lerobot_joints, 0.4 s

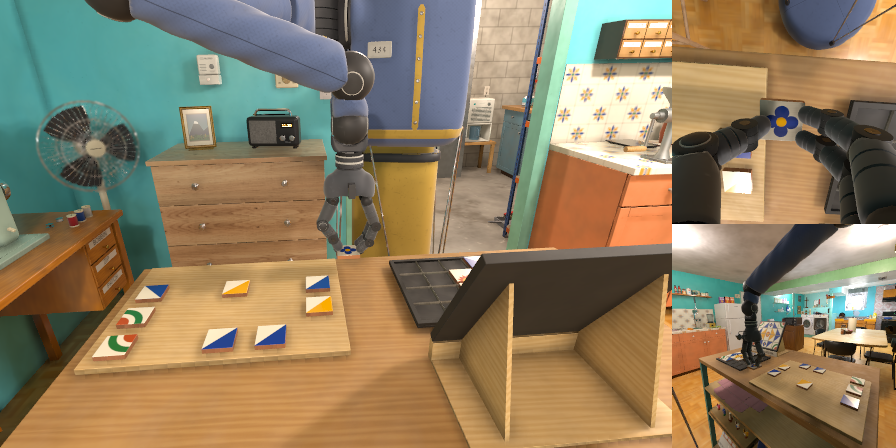R joints 94 29 -117 133 -69 -15 87, 485 -96 933, 1 0 -100, -25 97 -1, 28, tips 0 -26 176, 15 25 178, -15 24 178. Torso joints 825. Camera 1231 1 1296, -91 -15 -39, -16 99 -2
{"j1.pos": 94.0, "j2.pos": 28.5, "j3.pos": -117.2, "j4.pos": 133.4, "j5.pos": -69.3, "j6.pos": -15.0, "j7.pos": 87.2, "grip.pos": 19, "thumb_x.pos": 0.0, "thumb_y.pos": -26.3, "thumb_z.pos": 176.3, "index_x.pos": 15.2, "index_y.pos": 24.7, "index_z.pos": 177.7, "middle_x.pos": -15.2, "middle_y.pos": 24.4, "middle_z.pos": 177.9, "t1.pos": 825.2}

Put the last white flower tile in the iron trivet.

{"j1.pos": 92.2, "j2.pos": 14.1, "j3.pos": -113.8, "j4.pos": 129.3, "j5.pos": -70.7, "j6.pos": -13.4, "j7.pos": 98.2, "grip.pos": 9, "thumb_x.pos": 0.0, "thumb_y.pos": -11.3, "thumb_z.pos": 170.9, "index_x.pos": 15.2, "index_y.pos": 13.6, "index_z.pos": 174.2, "middle_x.pos": -15.2, "middle_y.pos": 13.2, "middle_z.pos": 174.5, "t1.pos": 827.9}
